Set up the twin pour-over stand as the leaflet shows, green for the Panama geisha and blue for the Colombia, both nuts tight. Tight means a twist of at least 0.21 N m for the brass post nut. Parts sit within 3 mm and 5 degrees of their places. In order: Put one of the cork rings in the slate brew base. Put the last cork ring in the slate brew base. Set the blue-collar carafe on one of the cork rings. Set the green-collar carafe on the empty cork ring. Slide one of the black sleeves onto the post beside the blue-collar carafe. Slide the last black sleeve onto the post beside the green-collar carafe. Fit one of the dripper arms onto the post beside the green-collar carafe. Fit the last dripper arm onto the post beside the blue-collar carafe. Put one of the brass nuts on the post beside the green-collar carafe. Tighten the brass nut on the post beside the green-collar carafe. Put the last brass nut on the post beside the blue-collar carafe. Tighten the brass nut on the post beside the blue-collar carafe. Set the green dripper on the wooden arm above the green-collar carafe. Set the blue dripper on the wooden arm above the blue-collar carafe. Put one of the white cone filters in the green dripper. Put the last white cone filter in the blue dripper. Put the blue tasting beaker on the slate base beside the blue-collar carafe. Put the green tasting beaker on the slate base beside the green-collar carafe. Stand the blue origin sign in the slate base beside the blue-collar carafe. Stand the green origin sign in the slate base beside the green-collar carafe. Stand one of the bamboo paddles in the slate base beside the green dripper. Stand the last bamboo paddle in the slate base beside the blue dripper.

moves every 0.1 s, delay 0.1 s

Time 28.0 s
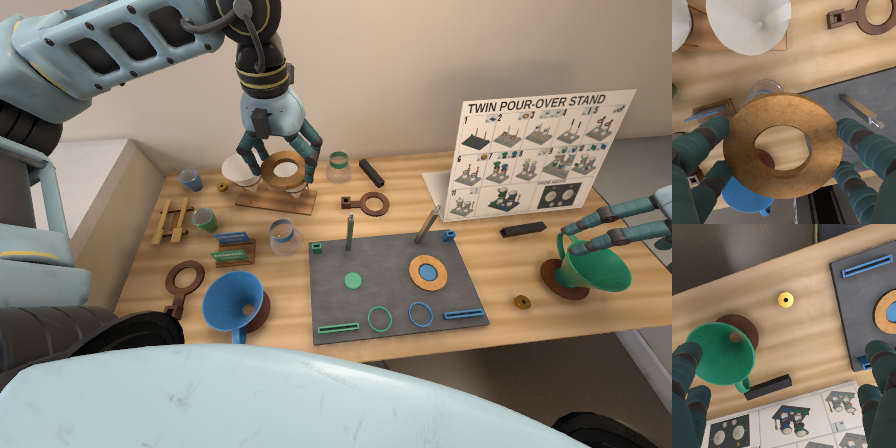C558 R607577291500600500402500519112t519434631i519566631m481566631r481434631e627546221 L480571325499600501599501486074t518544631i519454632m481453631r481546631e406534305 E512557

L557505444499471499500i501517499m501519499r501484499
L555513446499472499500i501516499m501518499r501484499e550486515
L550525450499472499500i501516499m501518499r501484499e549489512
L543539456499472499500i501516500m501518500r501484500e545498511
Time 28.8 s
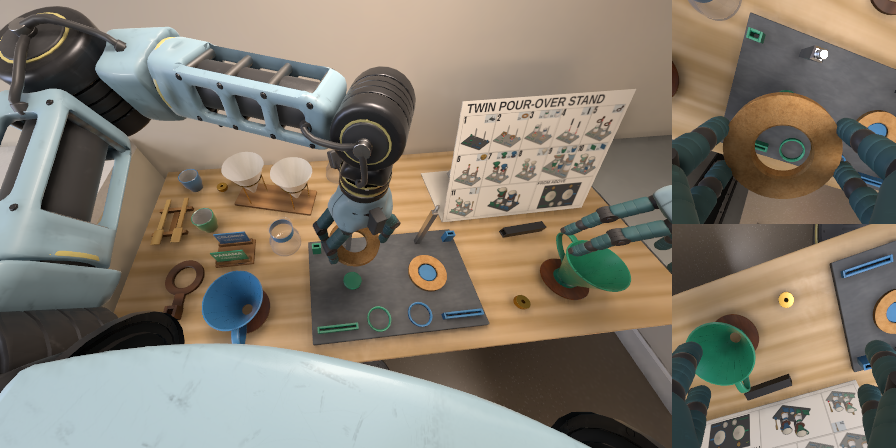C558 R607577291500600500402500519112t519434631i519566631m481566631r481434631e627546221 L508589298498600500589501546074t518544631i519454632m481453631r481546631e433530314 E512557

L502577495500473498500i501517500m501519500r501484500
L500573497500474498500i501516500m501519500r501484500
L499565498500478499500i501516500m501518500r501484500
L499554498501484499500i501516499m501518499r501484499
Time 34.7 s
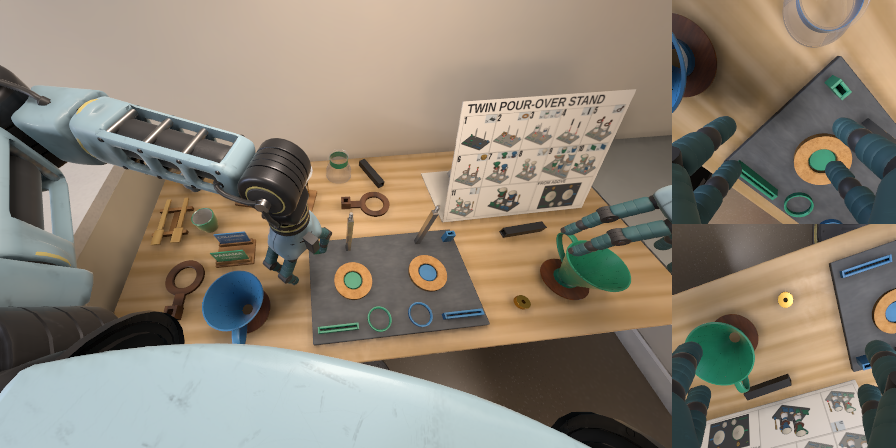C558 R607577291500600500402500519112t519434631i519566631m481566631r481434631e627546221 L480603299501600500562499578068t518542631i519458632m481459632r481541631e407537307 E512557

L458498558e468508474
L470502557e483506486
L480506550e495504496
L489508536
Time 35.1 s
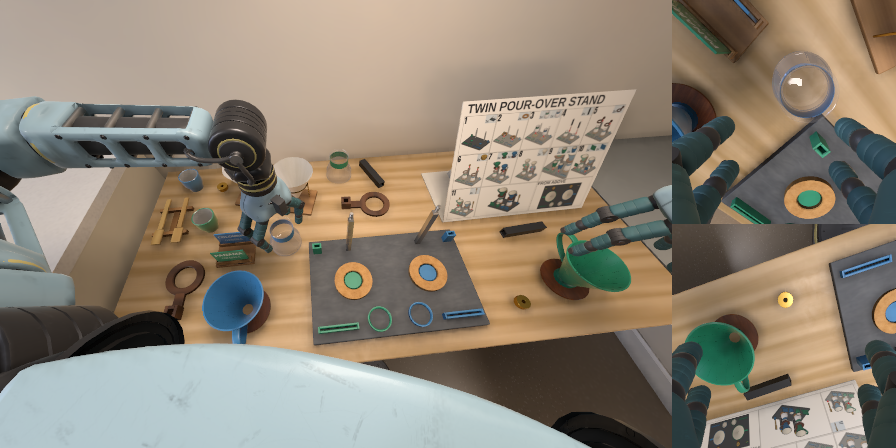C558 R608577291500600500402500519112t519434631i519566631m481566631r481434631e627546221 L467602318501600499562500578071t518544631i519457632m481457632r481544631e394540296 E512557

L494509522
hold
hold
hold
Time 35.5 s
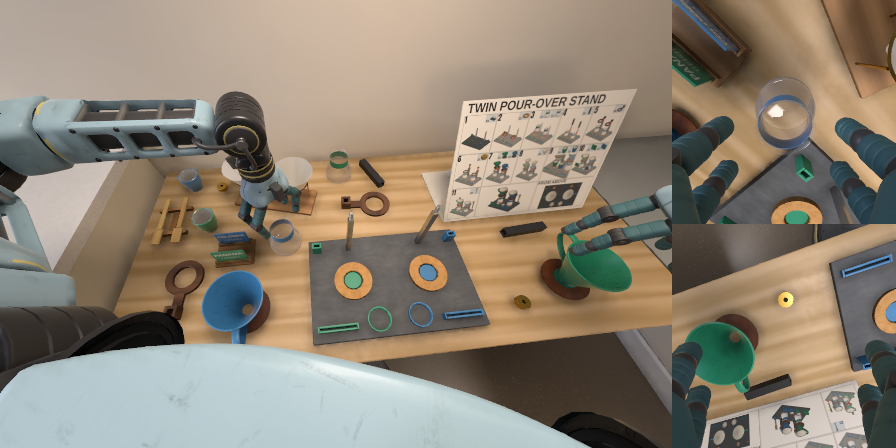C558 R607577291500600500402500519112t519434631i519566631m481566631r481434631e627546221 L466604323500600499562500578071t518544631i519457632m481457632r481544631e394540297 E512557

hold
L500506500
L500513499
L500523499
L500530499501499499500
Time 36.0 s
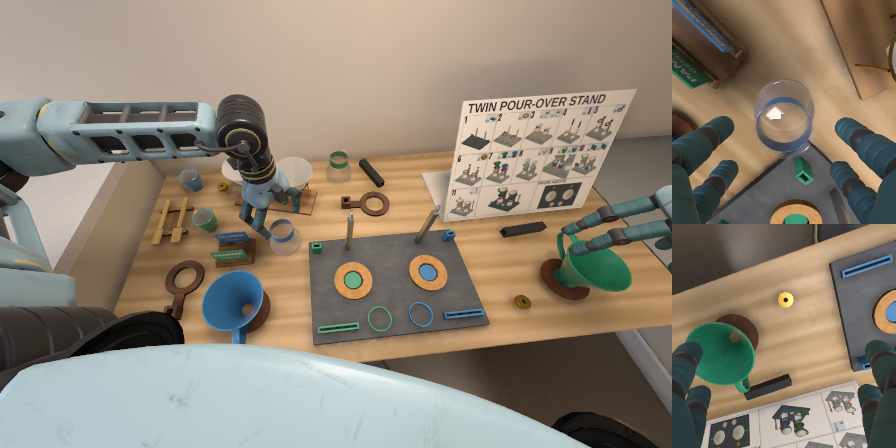C558 R607577291500600500402500519112t519434631i519566631m481566631r481434631e627546221 L466606323500600500562500578071t518544631i519457632m481456632r481544631e395541297 E512557

L500532499
L500529499
L499522499
L499515499
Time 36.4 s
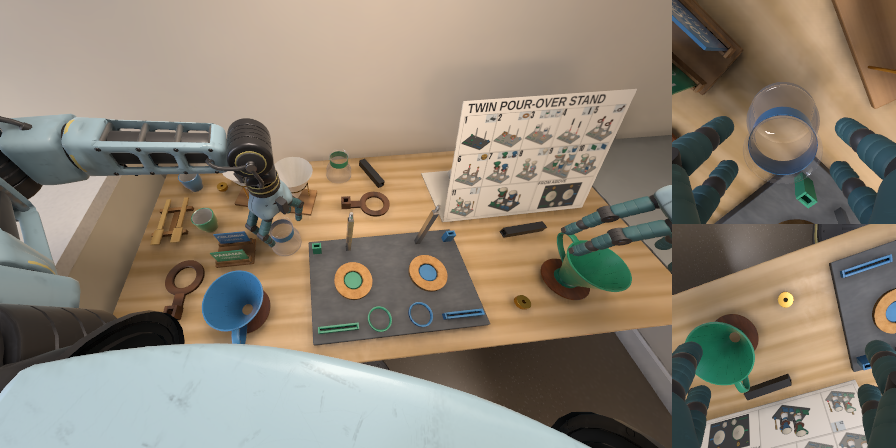C558 R607577291500600500402500519112t519434631i519566631m481566631r481434631e627546221 L466616323500600500561500579071t518544631i519456632m481456632r481544631e396545299 E512557

L499508499
hold
hold
hold
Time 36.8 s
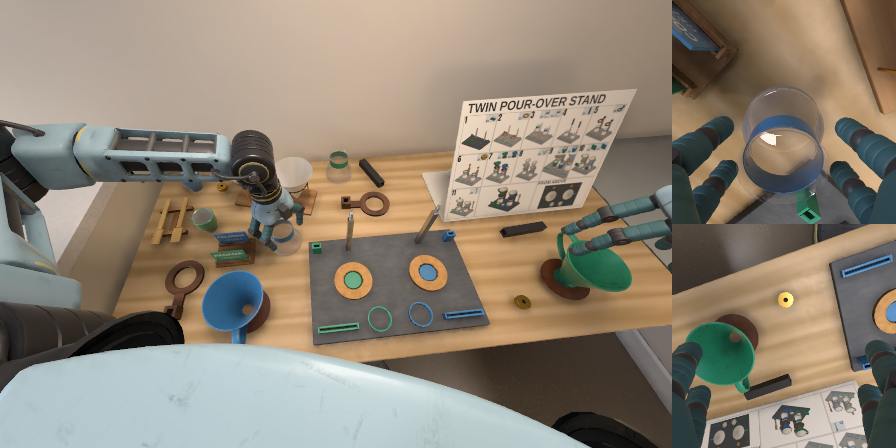C558 R607577291500600500402500519112t519434631i519566631m481566631r481434631e627546221 L466619323500600501561499579071t518544631i519456632m481456632r481544631e396546299 E512557

Lt500495500i500504500m500505500r500495500
Lt500489500i500510500m500511500r500489500
Lt500489500r500489500
Lt500489500i500510500m500511500r500489500
Lt500488499i500512499m500512499r500488499
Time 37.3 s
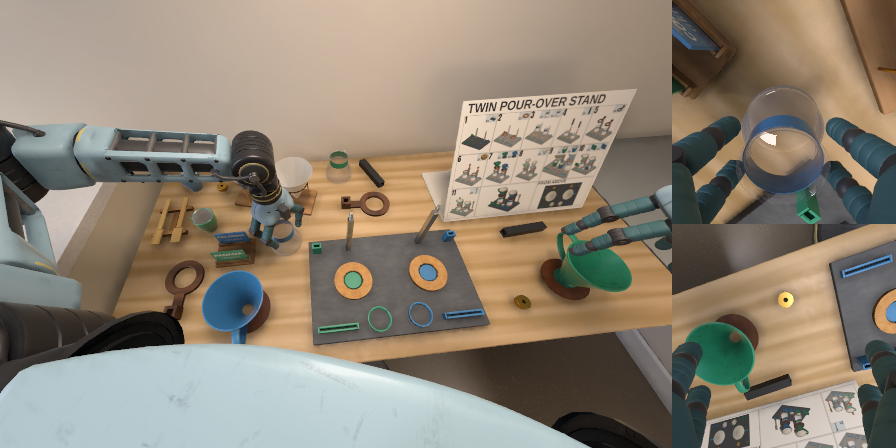C558 R607577291500600500402500519112t519434631i519566631m481566631r481434631e627546221 L466619323501600501561499579056t518535631i519463632m481464632r481537631e396546299 E512557

Lt500488499i500512499m500512499r500488499
Lt500489500i500513500m500509500r500488500
Lt500499500i500502499m500504499r500497499
Lt500497499i500507498m500510498r500492498
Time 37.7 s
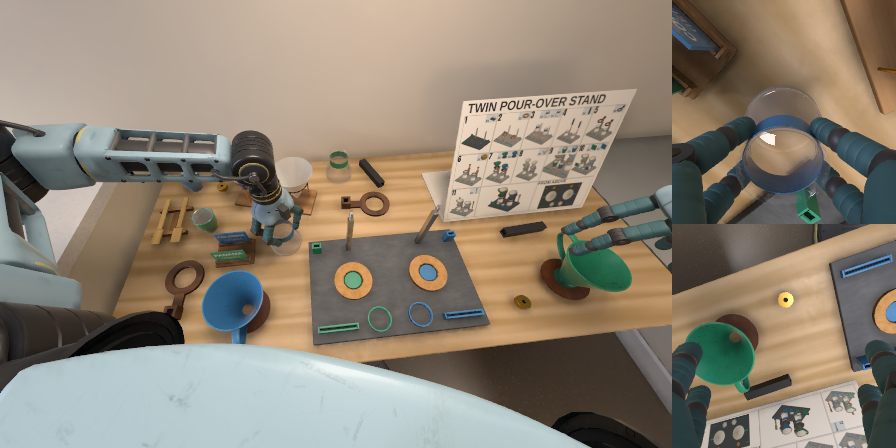C558 R607577291500600500402500519112t519434631i519566631m481566631r481434631e627546221 L466619323501600501561499579037t519525632i519472632m481470632r481528632e396546299 E512557

Lt500496498i500509497m500513497r500491497
Lt500495498m500512497
Li500507498
hold
Lr500490498
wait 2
L499495499
L499488499500501500500
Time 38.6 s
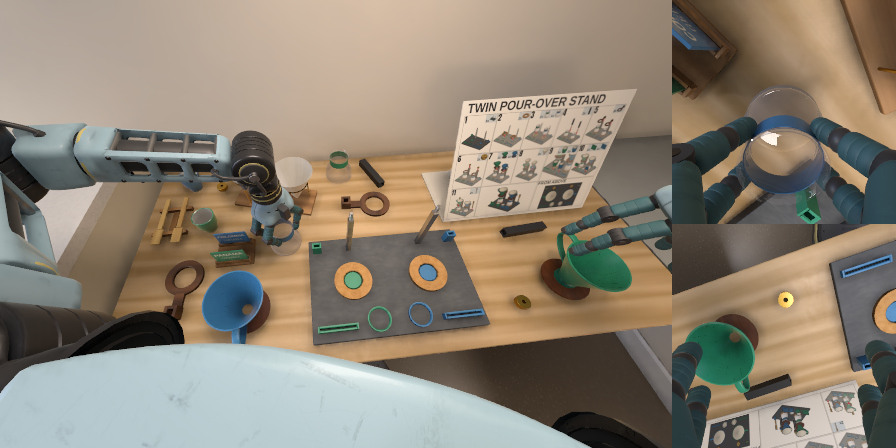C558 R607577291500600500402500519112t519434631i519566631m481566631r481434631e627546221 L466619323501600501561499579036t519526631i519473631m481472631r481528631e396546299 E512557

L500474499500503500500
L500461499500507500500
L500446499500512500500e497480495
L500435499500517500500t500494499i500508498m500512497r500489497
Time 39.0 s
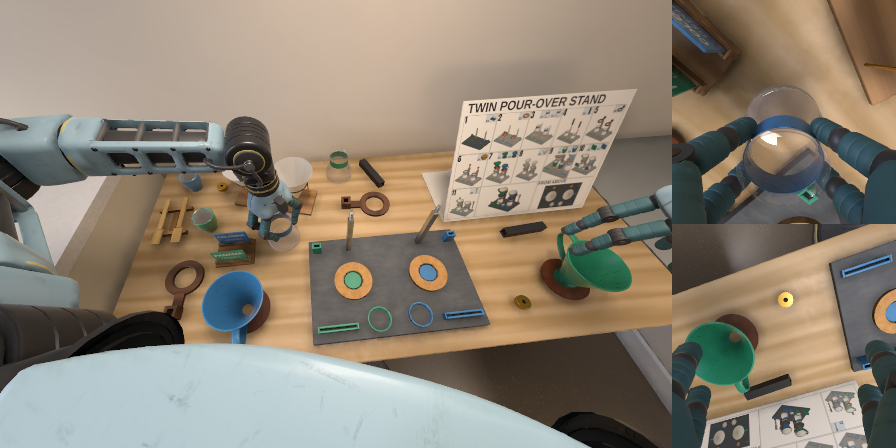C558 R607577291500600500402500519112t519434631i519566631m481566631r481434631e627546221 L466609323501600501566499575036t519526631i519473631m481472631r481528631e395543297 E512557

L501428499500520501500t500493499i500510498m500514497r500487497
L504425498499523501500t500492498i500511497m500515496r500486496
L511426496499524501500
L520430494499525500500
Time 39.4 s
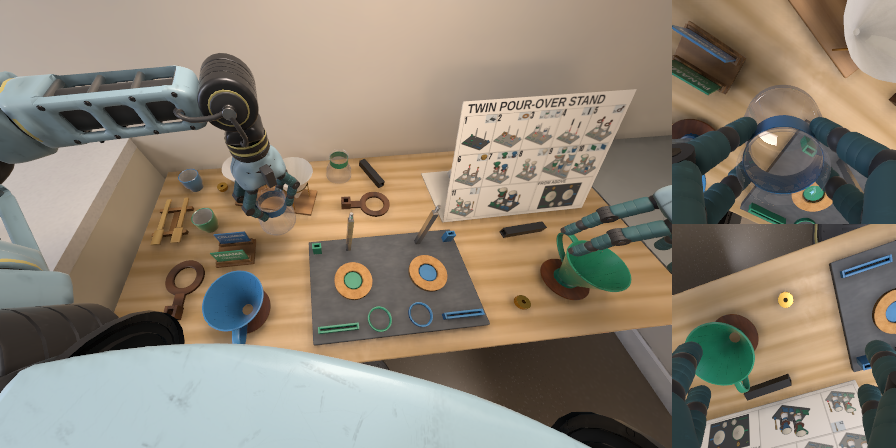C558 R607577291500600500402500519112t519434631i519566631m481566631r481434631e627546221 L467587323500600501581499559036t519525631i519474631m481472631r481528631e395535297 E512557

L533439490500524500500e530470516
L546450487500524500500e540470521
L558464483500524500500e550471524
L566477481500524500500
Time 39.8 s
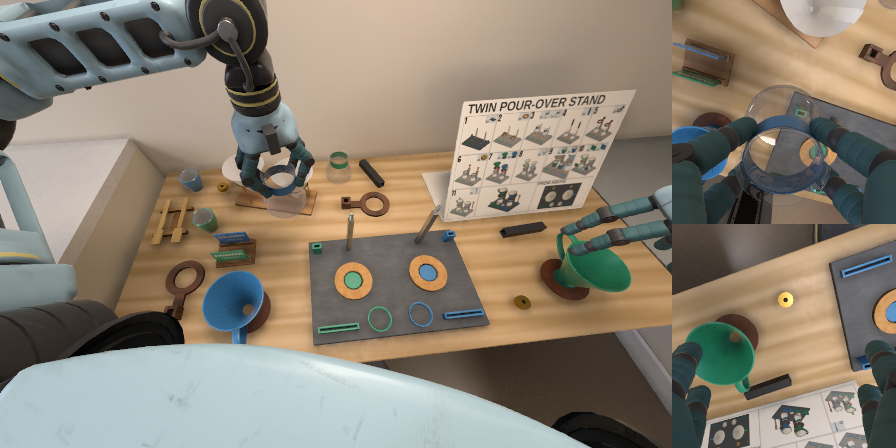C558 R607577291500600500402500519112t519434631i519566631m481566631r481434631e627546221 L477572321500600501592500539035t519525631i519474631m481472631r481528631e402529300 E512557

L570488480499524500500
L573494480499524499500
L574499479500525499500
L574503479500525499500
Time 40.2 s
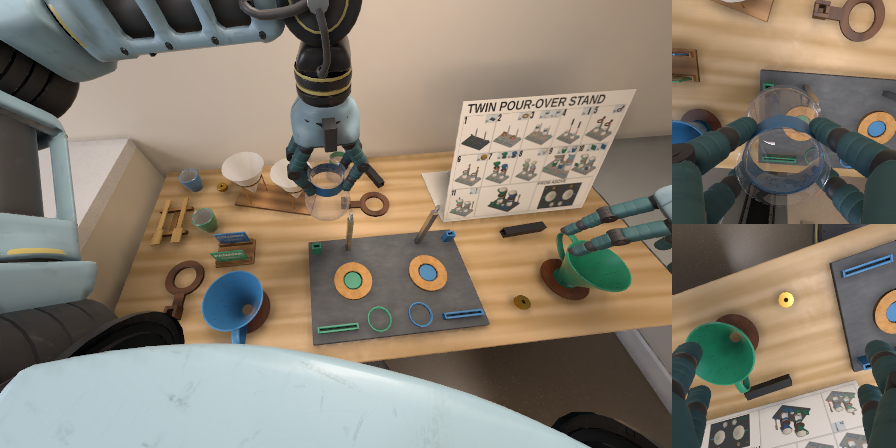C558 R607577291500600500402500519112t519434631i519566631m481566631r481434631e627546221 L499567315499600500599501514035t519525631i519474631m481472631r481528631e421522308 E512557

L573508479500524499500
L571514480500524498500e569502503
L568523481500524498500
L564533482500524498500
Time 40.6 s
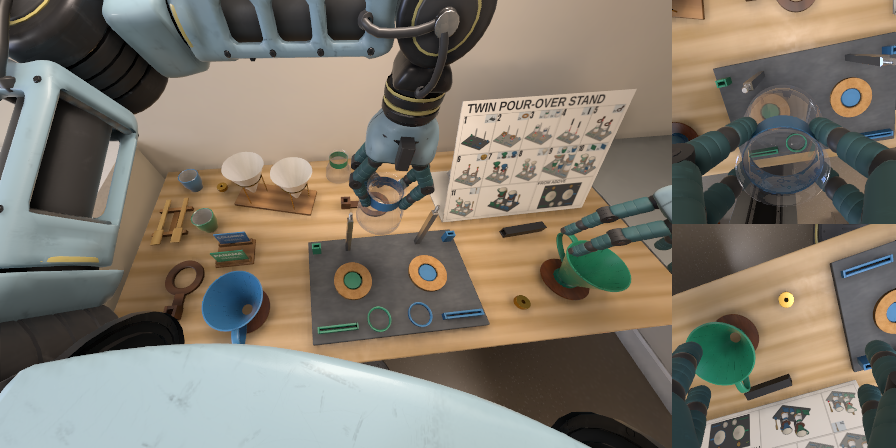C558 R607577291500600500402500519112t519434631i519566631m481566631r481434631e627546221 L521570309499600500599501488035t519525630i519474631m481472631r481528631e443521312 E512557

L558543483500524498500
L552551485500524498500
L546557487501524498500
L541560488501524498500
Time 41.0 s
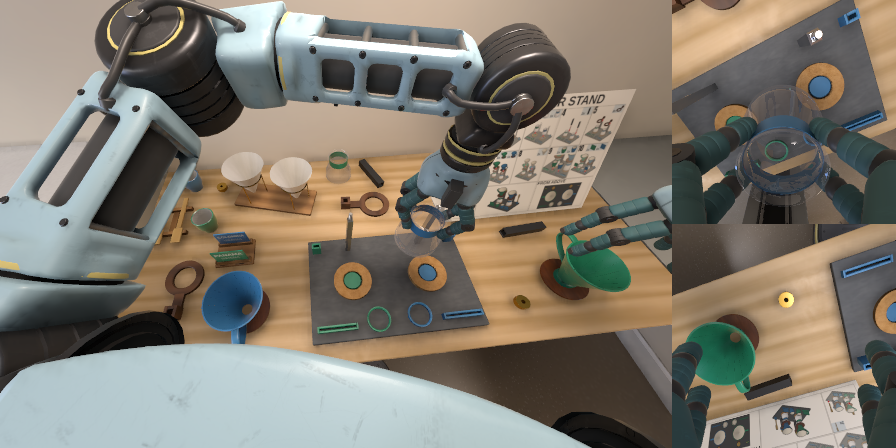C558 R607577291500600500402500519112t519434631i519566631m481566631r481434631e627546221 L540583305499600499593500463035t519525630i519474631m481472631r481528631e462526311 E512557

L535559489501522498500
L529555491501519498500
L521547493501514498500
L513538496501510498500
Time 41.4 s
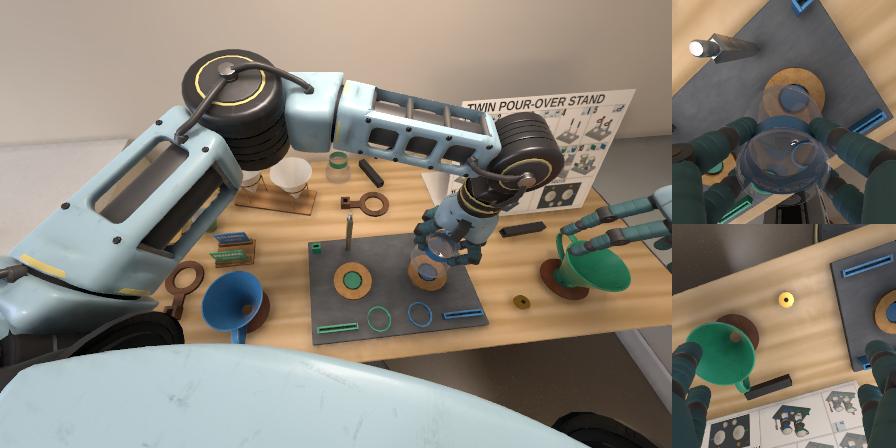C558 R607577291500600500402500519112t519434631i519566631m481566631r481434631e626546221 L551601302499600499582500443035t519525630i519474631m481472631r481528631e474536308 E512557

L506526498
L502517499500503499500
hold
hold
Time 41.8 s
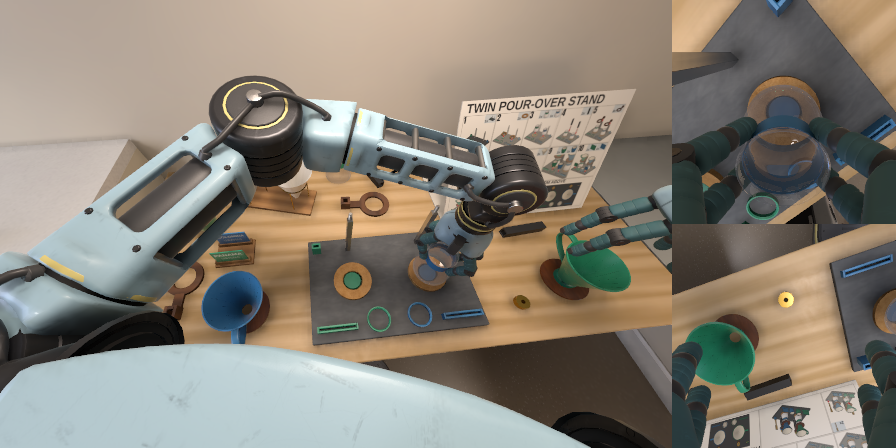C558 R607577291500600500402500519112t519434631i519566631m481566631r481434631e626546221 L554609301500600500578499437035t519525630i519474631m481472631r481528631e478542307 E512557

L499501499
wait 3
L499500500
L499501500
L499503500
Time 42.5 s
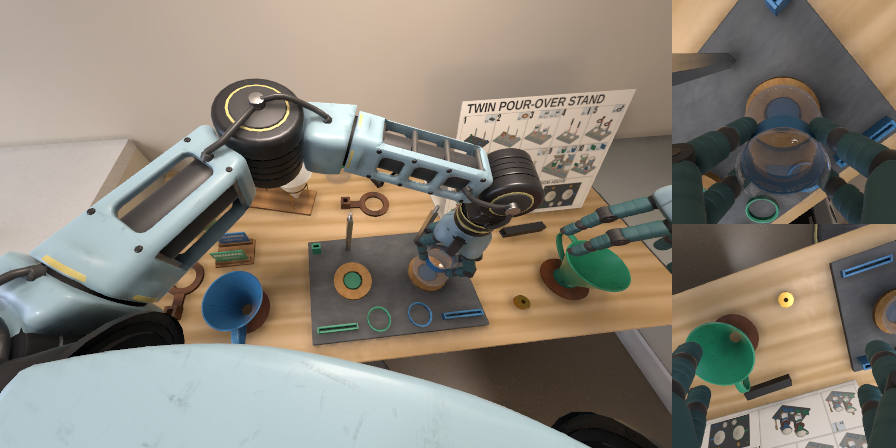C558 R607577291500600500402500519112t519434631i519566631m481566631r481434631e626546221 L554610301501600499578499437035t519525630i519474631m481472631r481528631e478542307 E512557

L499504499
L499505499
L499505499
L499505499
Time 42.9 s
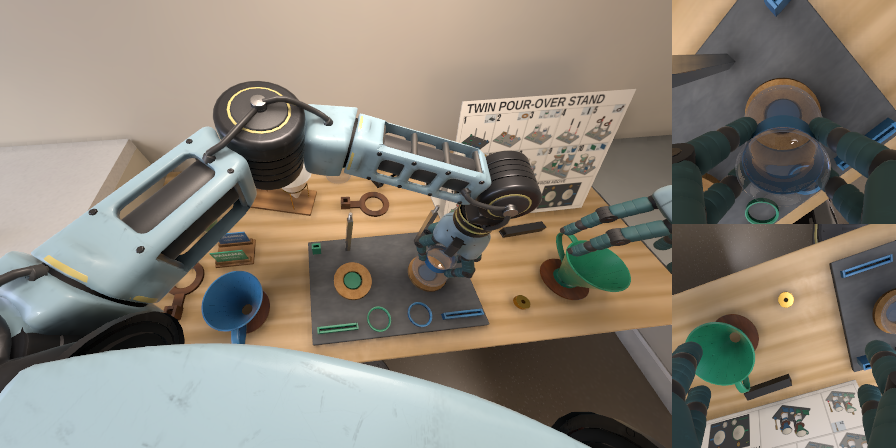C558 R607577291500600500402500519112t519434631i519566631m481566631r481434631e626546221 L554611301500600499578499437035t519525630i519474631m481472631r481528631e478543307 E512557

hold
L498502499500500500500
hold
hold
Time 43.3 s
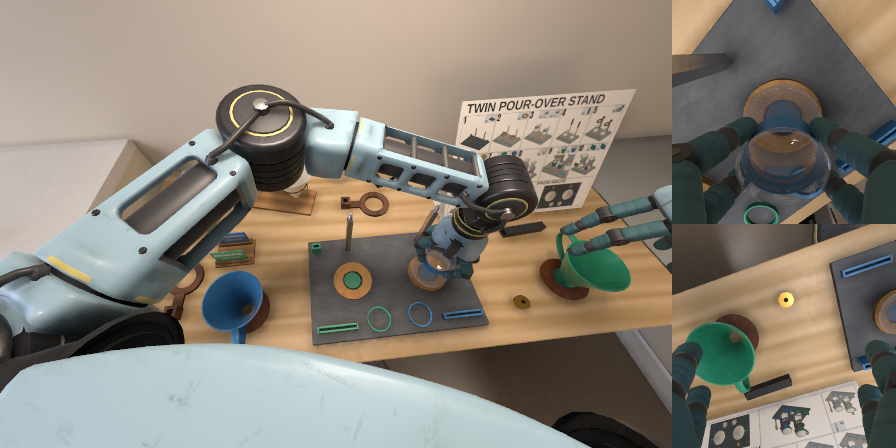C558 R607577291500600500402500519112t519434631i519566631m481566631r481434631e626546221 L554613301500600499578499437035t519525630i519474631m481472631r481528631e478544307 E512557

Li501510498m501515496r501486497
Lt500495499i501508498m501511497r501490498
Lt500498500i500503500m500504500r500496500
Lt500501500i500499500m500499500r500501500
Lt500503500i500497500m500497500r500503500
Lt500505500i500495500m500495500r500505500
Lt500519500i500482500m500483500r500517500
Lt500518500i500482500
Lt500513500i500487500m500489500r500511500
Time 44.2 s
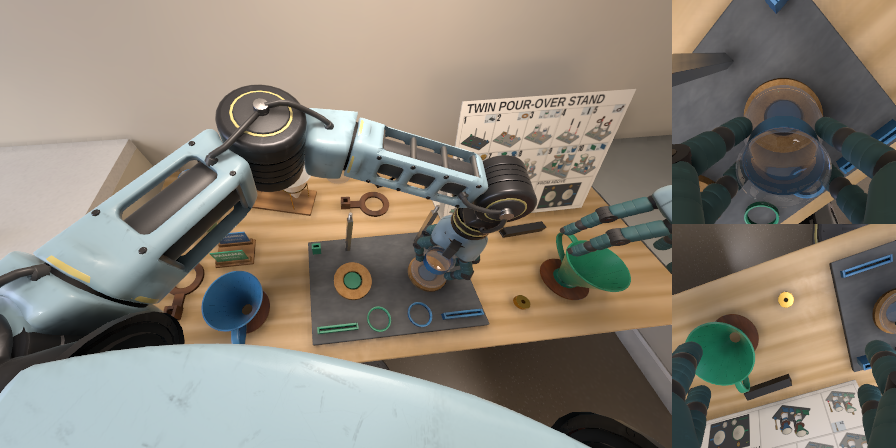C558 R607577291500600500402500519112t519434631i519566631m481566631r481434631e626546221 L554613301500600499578499437048t519532631i519468631m481466632r481534631e478544307 E512557

hold
Li500499500
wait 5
L499498500
L499496500
L499490499
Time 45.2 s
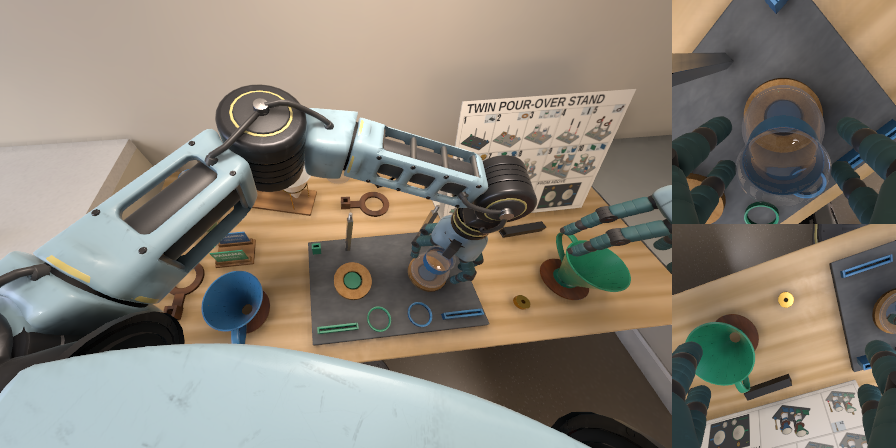C558 R607577291500600500402500519112t519434631i519566631m481566631r481434631e626546221 L554613301500600499578499437074t519545631i519455631m481455632r481545631e478544307 E512557

L499483499
L499474499
L499469499
L499469499
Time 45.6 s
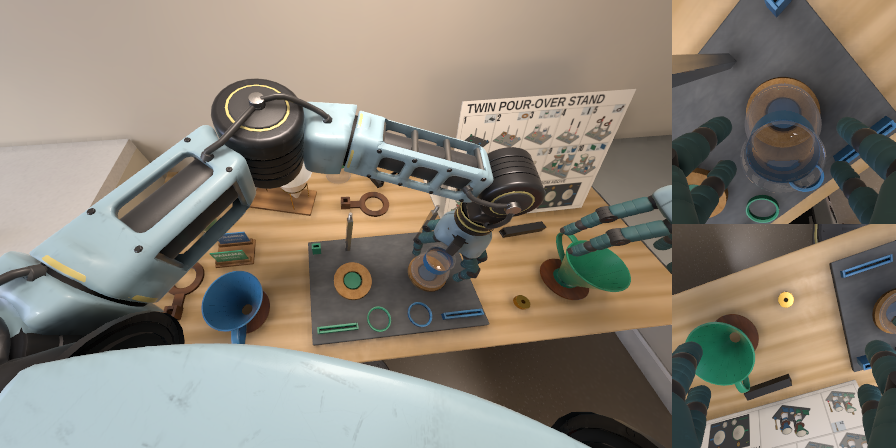C558 R607577291500600500402500519112t519434631i519566631m481566631r481434631e626546221 L554609301500600499578499437074t519545631i519455631m481455632r481545631e478542307 E512557

L498475499
L499483499
hold
hold
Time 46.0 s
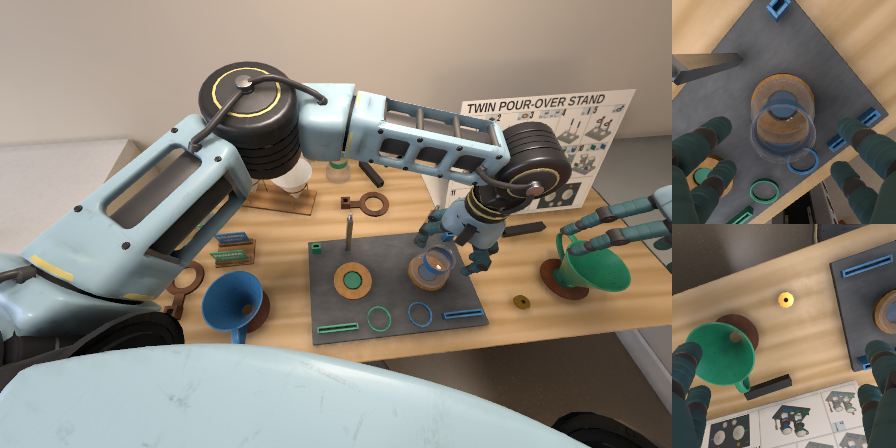C558 R607577291500600500402500519112t519434631i519566631m481566631r481434631e627546221 L554600301500600499578499437074t519545631i519455631m481455632r481545631e477538307 E512557

hold
hold
L497496502500496500500t500499500i500501500r500499500
L494491506500491500500t500495500i500507500m500505500r500494500
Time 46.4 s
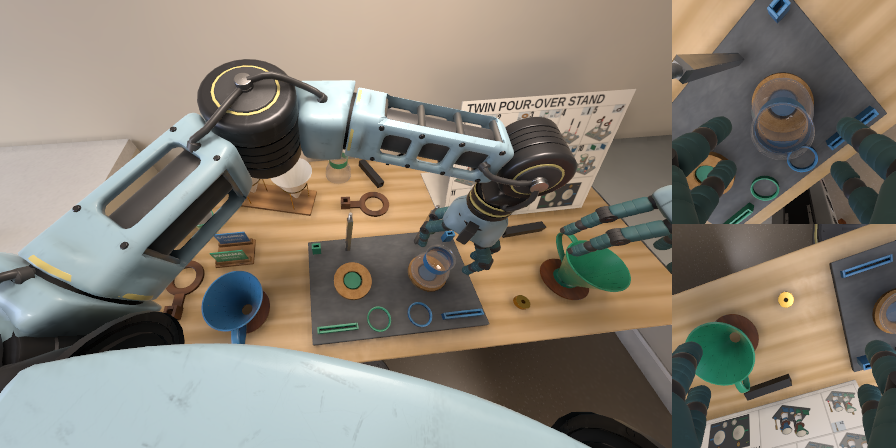C558 R607577291500600500402500519112t519434631i519566631m481566631r481434631e626546221 L554600301500600499578499437074t519545631i519455631m481455632r481545631e477538307 E512557

L489481515501480499500t500499500i500501500m500499500r500500499
L483472524502469499500m500501500r500501500
L476462534502457498500r500502500
L471457543502448498500
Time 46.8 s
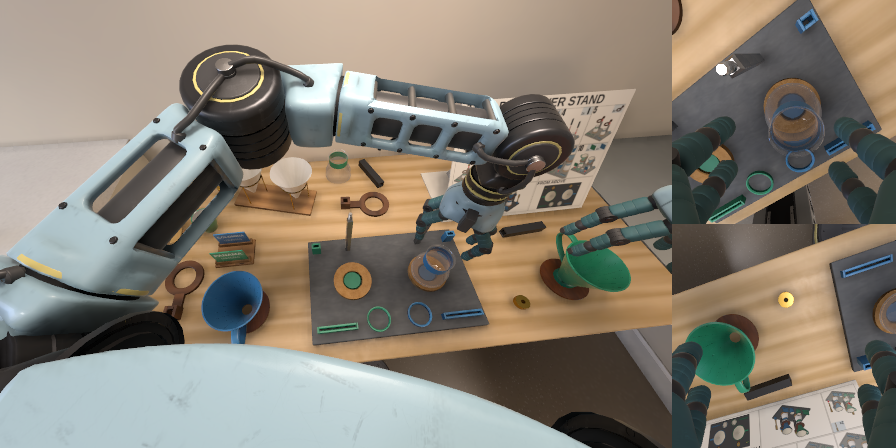C558 R607577291500600500402500519112t519434631i519566631m481566631r481434631e626546221 L551594306501600500590499456070t519543631i519457631m481456632r481543631e474535308 E512557

L466456550501443497500
L463459554501440496500
L460466559501439496500
L459473562501438495500e467485504
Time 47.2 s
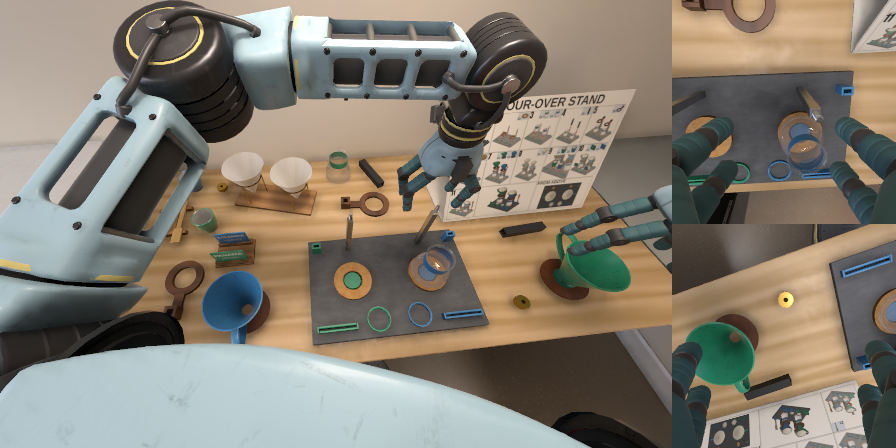C558 R607577291500600500402500519112t519434631i519566631m481566631r481434631e627546221 L541581322504600503599496515071t519544631i519456631m481456632r481544631e464528311 E512557

L457482564500438495500e470489503
L457489566500438494500
L456497566499438494500
L456504566499438494500
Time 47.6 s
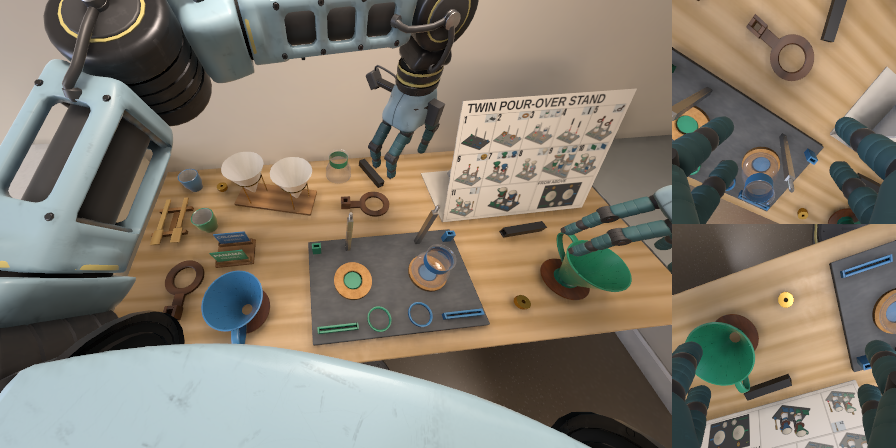C558 R607577291500600500402500519112t519434631i519566631m481566631r481434631e627546221 L528575342507600506568491573071t519544631i519456631m481456632r481544631e453524312 E512557

L456513565499438493500
L457521563499438492500
L460531559499438492500
L462540556498439491500
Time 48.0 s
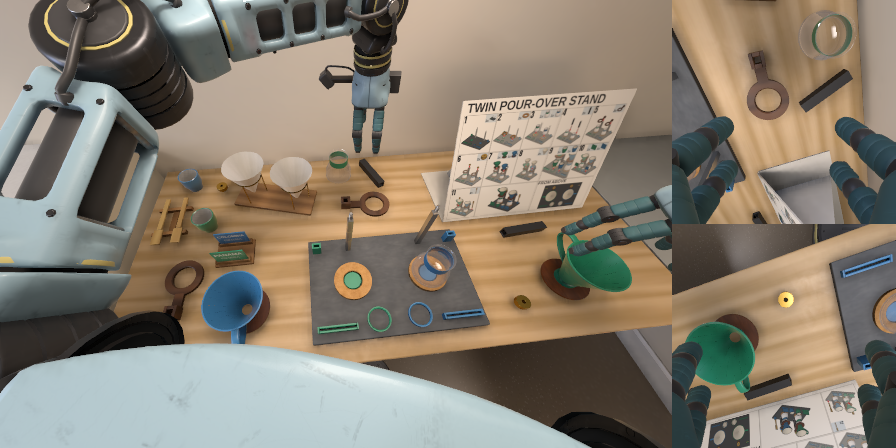C558 R607577291500600500402500519112t519434631i519566631m481566631r481434631e627546221 L515579362509599509507490599071t519544631i519456631m481456632r481544631e447526314 E512557

L465547551498440491500
L468551546498442491500
L473550538498450492500
L479545529499459493500
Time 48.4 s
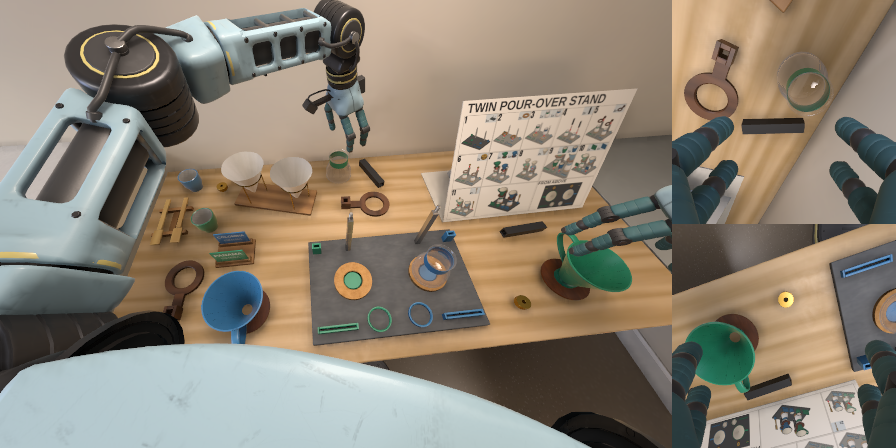C558 R607577291500600500402500519112t519434631i519566631m481566631r481434631e627546221 L505593378511599513445495584071t519544631i519456631m481456632r481544631e445534316 E512557

L486535518499472495500
L492524510500483497500
hold
L498506501
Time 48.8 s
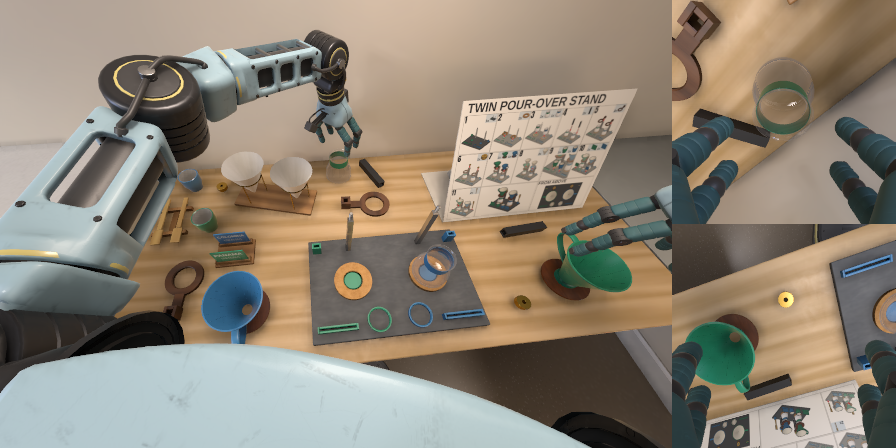C558 R607577291500600500402500519112t519434631i519566631m481566631r481434631e627546220 L500604385512598515422500563071t519544631i519456631m481456632r481544631e446541317 E512557

hold
hold
hold
hold
L499505498
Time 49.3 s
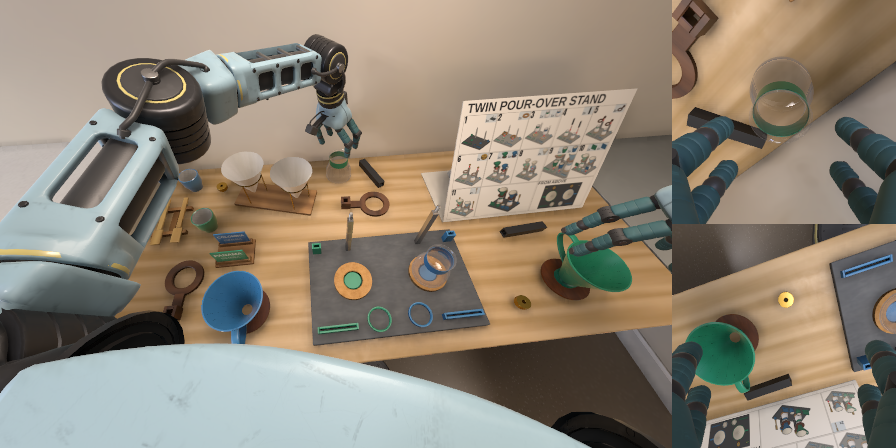C558 R607577291500600500402500519112t519434631i519566631m481566631r481434631e627546221 L500605385512598516421500562071t519544631i519456631m481456632r481544631e446541317 E512557

L499512497
L499523496
L499530496
L499532497
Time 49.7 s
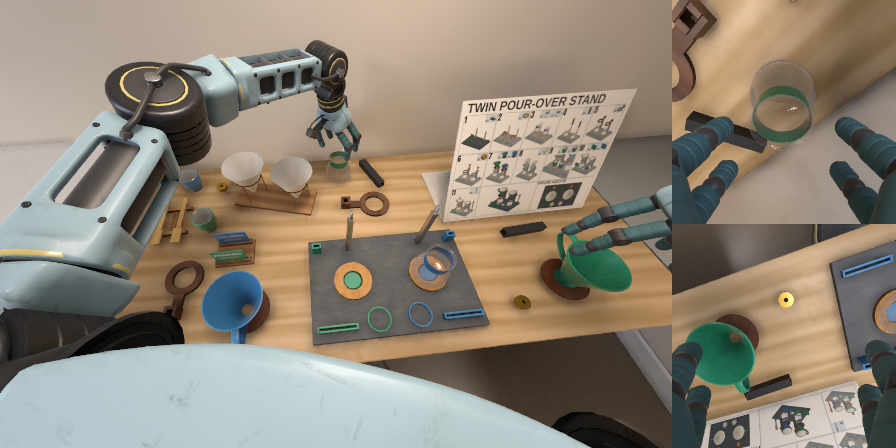C558 R607577291500600500402500519112t519434631i519566631m481566631r481434631e627546221 L500608385512598515421500562071t519544631i519456631m481456632r481544631e446543317 E512557

L499529497
L500521498500500499500
L499514498
L499507499
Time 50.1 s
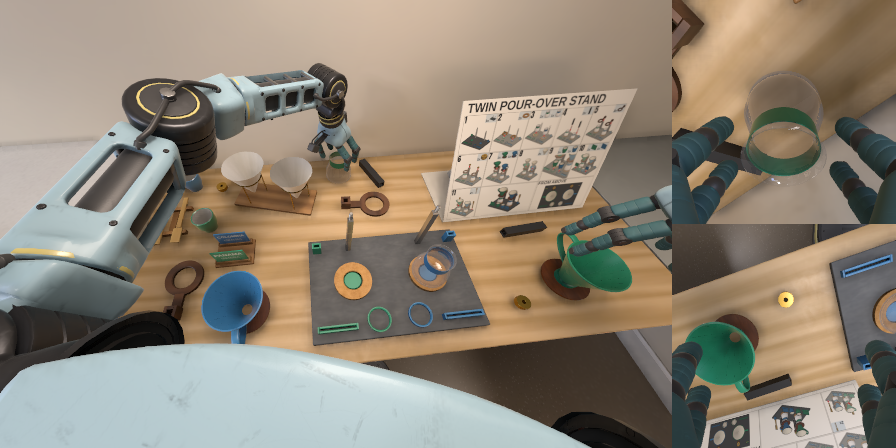C558 R607577291500600500402500519112t519434631i519566631m481566631r481434631e627546221 L501618384512598515421500562071t519544631i519456631m481456632r481544631e446548317 E512557

hold
L499501499
hold
hold
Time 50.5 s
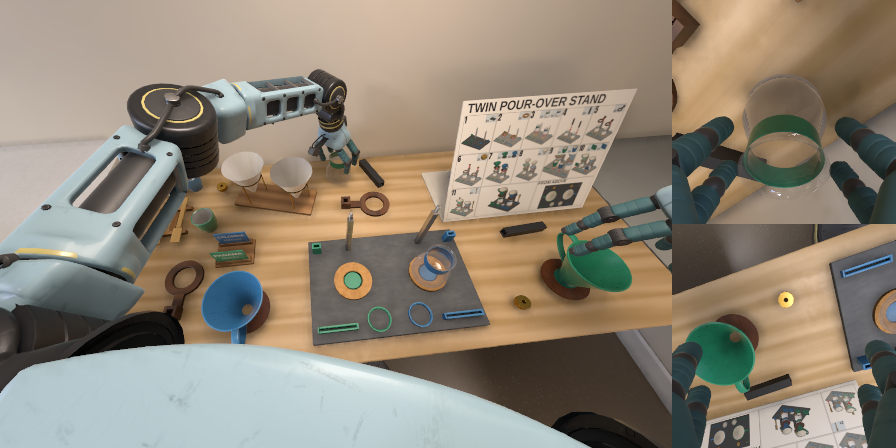C558 R607577291500600500402500519112t519434631i519566631m481566631r481434631e627546221 L501619384513598515421500562071t519544631i519456631m481456632r481544631e447548317 E512557

Lt500488500i500512500m500511500r500488500
hold
Lt500488500i500512500m500511500r500488500
Lt500488500i500512500m500512500r500488500
Lt500488500i500512500m500512499r500488500
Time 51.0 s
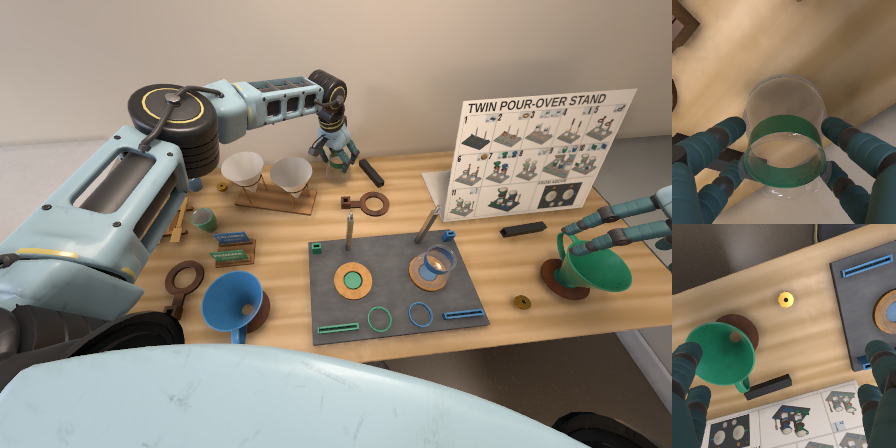C558 R607577291500600500402500519112t519434631i519566631m481566631r481434631e627546221 L501619384513598515421500562050t519533631i519466631m481465632r481534631e447548317 E512557

Lt500488500i500512500m500513500r500488500
Lt500499499i500503499m500505499r500497499
Lt499496498i500508497m500510497r500493497
Lt499493497i500513496m500515495r500488496
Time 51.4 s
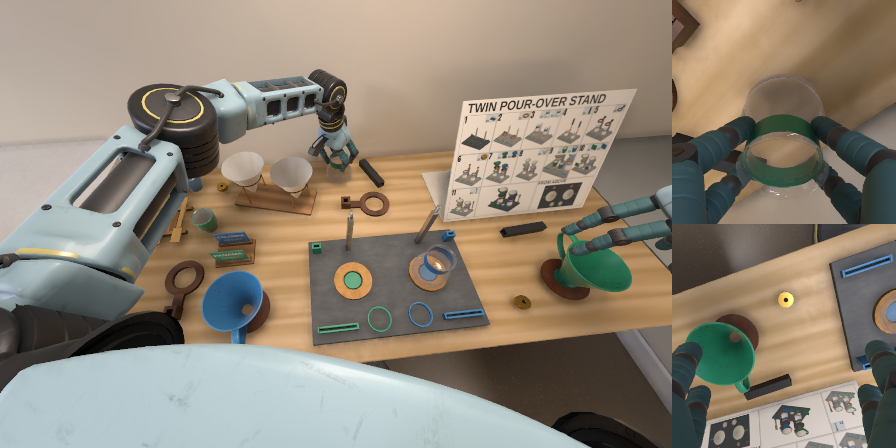C558 R607577291500600500402500519112t519434631i519566631m481566631r481434631e627546221 L501619384513598515421500562038t519527632i519472632m481470632r481528632e447548317 E512557

Lt500491497i500513496m500515495r500486496
Lm500514496
Lt500492498
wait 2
L498494499
L498488498
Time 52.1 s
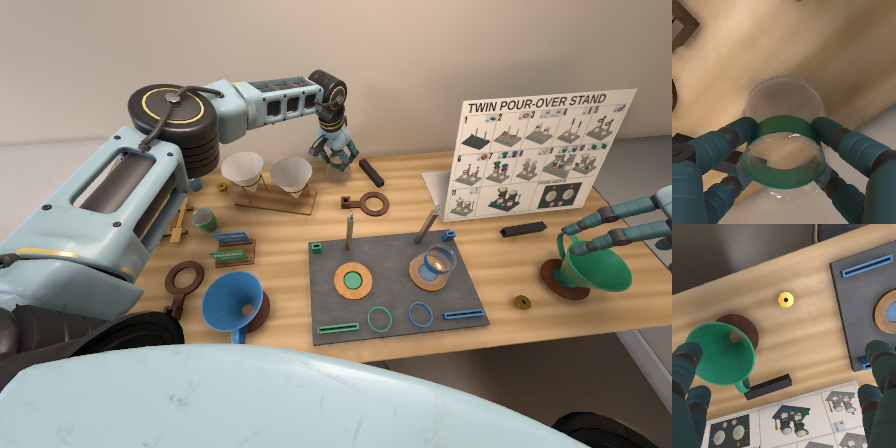C558 R607577291500600500402500519112t519434631i519566631m481566631r481434631e627546220 L501619384513598515421500562036t519526630i519474631m481472631r481528631e447548317 E512557

L499475495500502500500
L500463491500503500500
L500449485500506500500
L501441478500508500500
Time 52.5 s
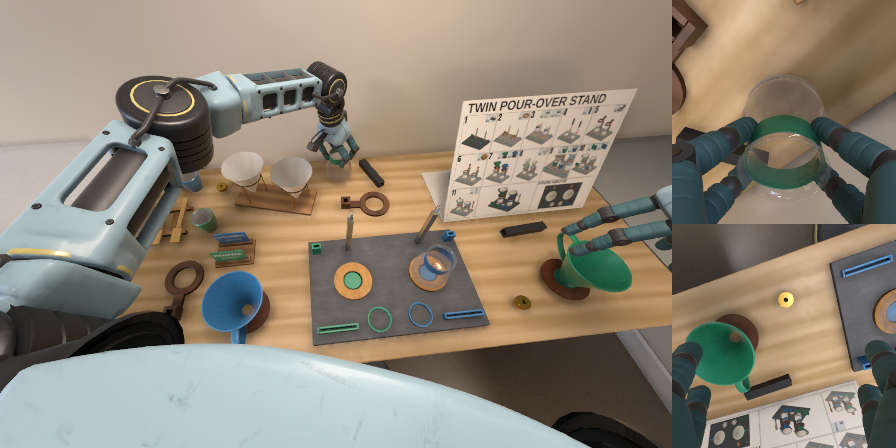C558 R607577291500600500402500519112t519434631i519566631m481566631r481434631e627546220 L501614383513598515422500563036t519526630i519474631m481472631r481528631e445545317 E512557

L501435471499510501500e480463494
L501433467499512501500e481462492
L501433463499512501500
L502436459499512501500
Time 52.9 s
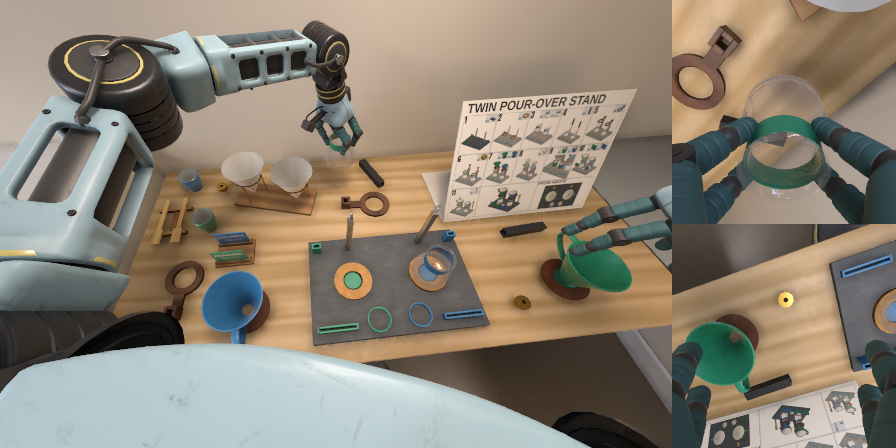C558 R607577291500600500402500519112t519434631i519566631m481566631r481434631e627546220 L502595376514598514428500570036t519526630i519474631m481472631r481528631e438534316 E512557

L502441453499512500500
L503448447499512500500
L503457440499513500500
L504466434499513501500
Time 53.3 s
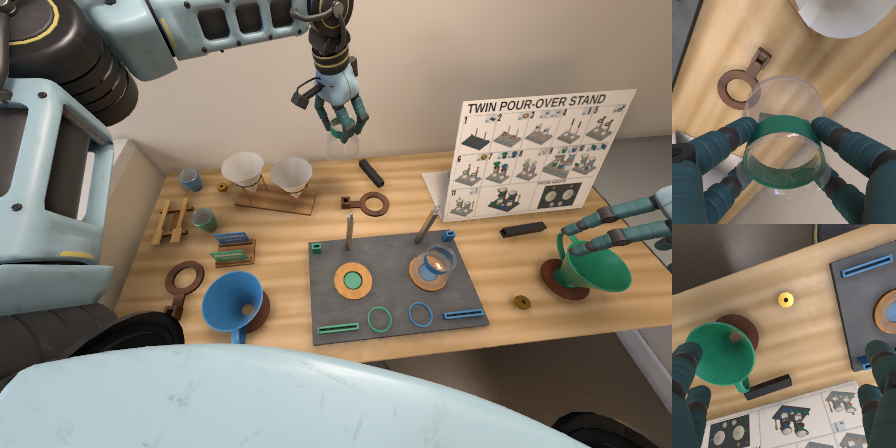C558 R607577291500600500402500519112t519434631i519566631m481566631r481434631e627546220 L503577363515598513438500578036t519526630i519474631m481472631r481528631e431524312 E512557

L504477429498513501500
L505485427498513500500
L505492425498512500500e485488490
L505496424499512500500e488488490
